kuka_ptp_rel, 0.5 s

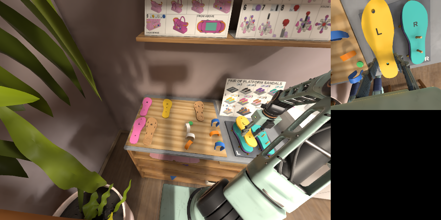R joints 51 39 16 97 -13 47 -29, 436 -325 115, 1 1 -100, 0 -100 -1, 55. Torso joints 376. Base. Camera 0 144 714, 69 8 -72, 12 -99 0

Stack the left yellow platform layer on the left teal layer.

PTP_REL {A1 0.56, A2 0.79, A3 -0.16, A4 -0.02, A5 -0.21, A6 -0.68, A7 -1.06}
GRIP(45.7)
